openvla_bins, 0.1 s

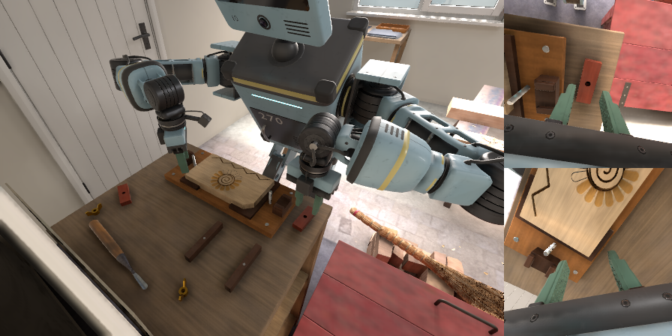R -195 -18 709, 5 76 64, 20 62 -75, 58. L 140 94 618, 3 76 64, 77 40 -50, 37. Base. Camera 532, -2 -77 -64

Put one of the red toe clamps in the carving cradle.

128 128 128 128 128 128 134 128 131 130 128 128 128 85 128 128 128
